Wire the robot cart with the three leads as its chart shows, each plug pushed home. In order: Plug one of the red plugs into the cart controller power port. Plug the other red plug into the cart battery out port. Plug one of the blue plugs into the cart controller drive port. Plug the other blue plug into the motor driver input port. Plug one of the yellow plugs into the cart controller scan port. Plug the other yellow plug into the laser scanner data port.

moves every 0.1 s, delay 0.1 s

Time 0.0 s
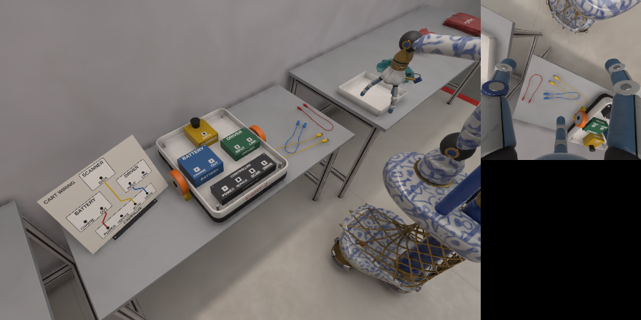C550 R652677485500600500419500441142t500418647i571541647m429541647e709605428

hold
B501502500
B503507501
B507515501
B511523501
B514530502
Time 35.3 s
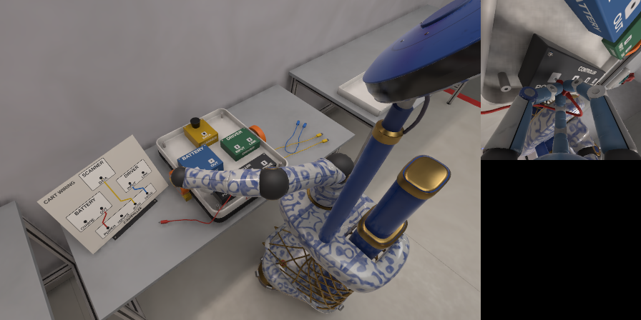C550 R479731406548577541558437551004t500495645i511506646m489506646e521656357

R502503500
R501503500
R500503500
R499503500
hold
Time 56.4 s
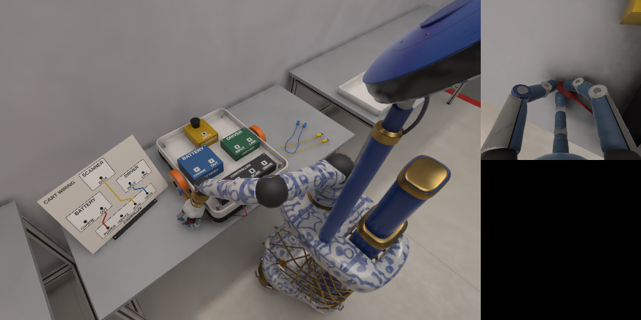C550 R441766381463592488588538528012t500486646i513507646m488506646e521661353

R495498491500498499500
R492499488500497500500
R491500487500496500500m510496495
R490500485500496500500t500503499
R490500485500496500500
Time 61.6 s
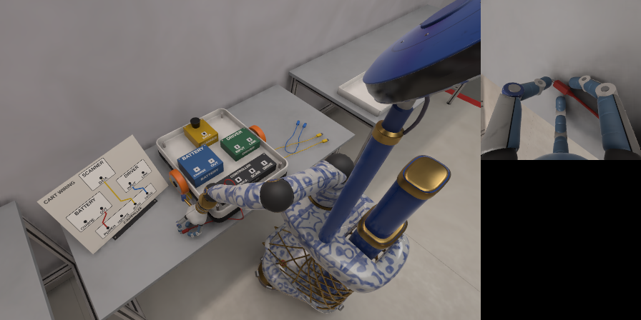C550 R441765372449584480578555530033t500475647i521512646m479512646e524660349

Rt500503500i499503502m500503502
Rt500505500i497500501m503500501
Rt500505500i496499501m503499501
Rt500505500i496499500m504499500
Rt500505500i496499501m504499501
Rt500505500i496499501m504500501
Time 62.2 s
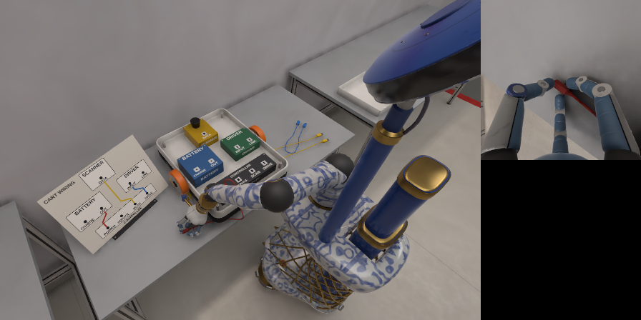C550 R441765372449584480578555530023t500480647i517508646m482508646e524661349

Rt500505500i496500501m504500501
Rt500505500i495499501m504500501
Rt500505500i495499500m505499500
Rt500502499i497500499m503500499
Rt500505497i493498496m507498496
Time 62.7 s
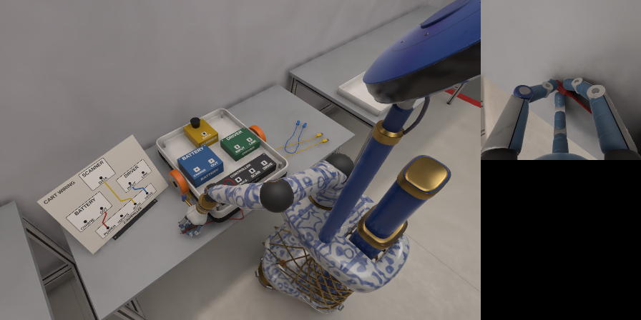C550 R441765372449584480578555530012t500487648i512505647m486506647e524661349

hold
hold
hold
hold
Re497495507
Re495489514
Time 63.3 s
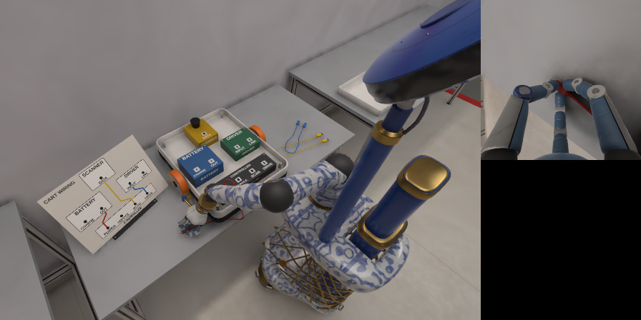C550 R441766372449584480578555530011t500487646i512505646m487506646e524661349

Re495487516
R500501500e496490513
R500499500e498493509
R501497499e500494505
R501493497i492497496m508497496
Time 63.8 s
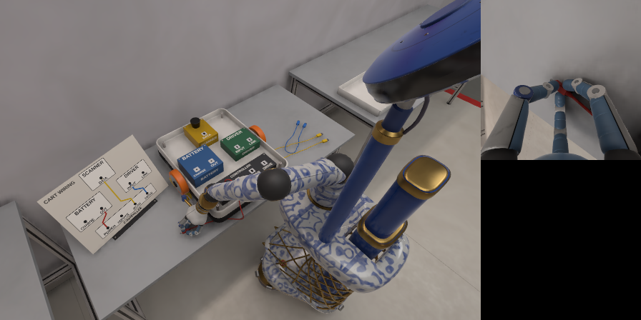C550 R441765372449584480578555530010t500489646i512505646m487506646e522655356

R503488493500499500500i490497495m510497495
R506484488500498500500t500502498i489496494m511496494
R509480482500496500500t500503498i488496493m512496494
R513477476500494500500i488496494
R516476472500493499500
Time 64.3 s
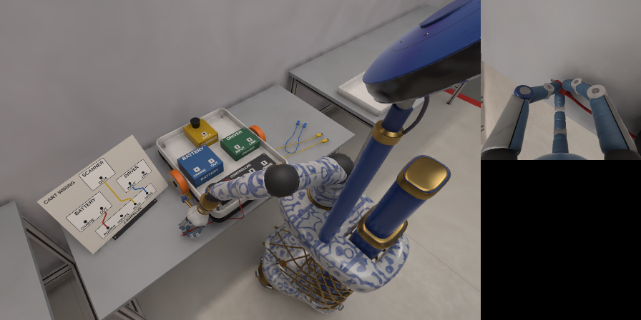C550 R444757366450584478576555534007t500491644i511504645m487505645e527649354

R517475470500492499500i488497494
R516474472500492500500t500502500m513497494
R515472476499492500500e521476503
R512467482499493499500e520475508
R509461490500495499500e521474510
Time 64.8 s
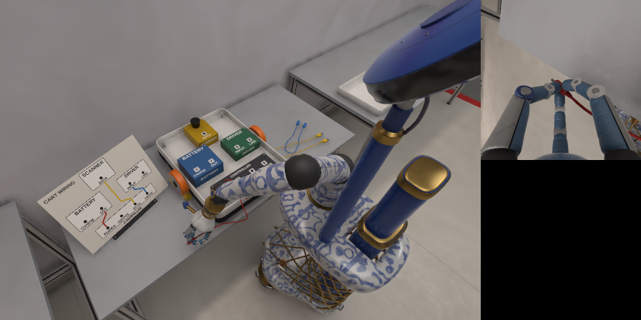C550 R453743351453583471571555544007t500491645i511505646m487505645e538637353

R505455498500497499500i487498494m513498494e522475511
R503452503500497499500t500501499e522477513
R502448507e523478514
R502446509500498500500i488498494
R501447509
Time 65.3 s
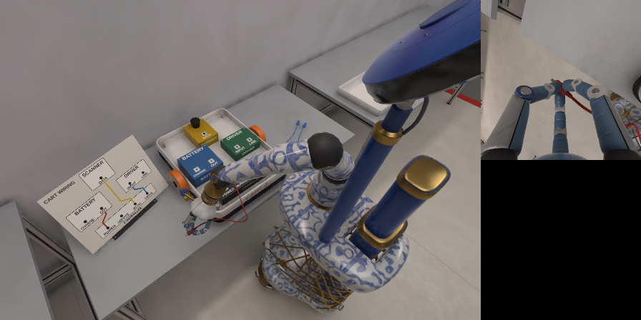C550 R456718351455584469569555548007t500491644i511505646m487505646e550624359

R500451508500499499500i487498494
R500458507500499499500t500500501m513498494e513486517
R501467506500499500500e510487519
R500477505e506492511
R500486502e503497504
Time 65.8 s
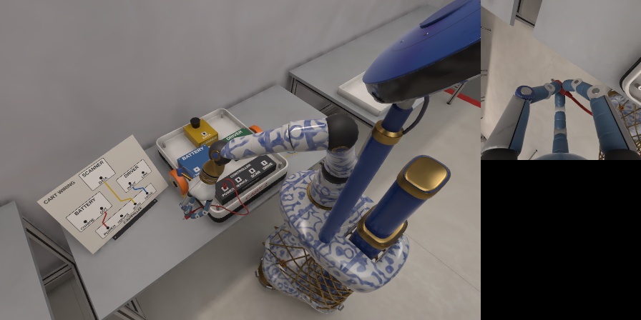C550 R456696355456583467567555549007t500491645i511505646m487505646e559616367

R500494500
Rm513499494
R500499500t500499500
hold
hold
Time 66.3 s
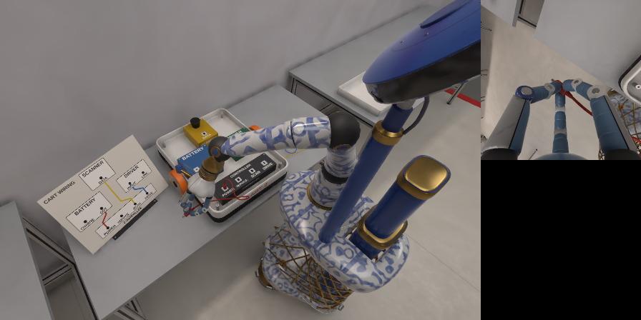C550 R456694355456584467568555549007t500491645i511505646m487506646e560615368

R500499501500499500500i486499493
R502499503501497500500t500504498i480495488m520495489
R505499505502494499500t500507496i477494485m523493486
R510498509504488498500m524493486
R515497514506483498500t500505498i477494486
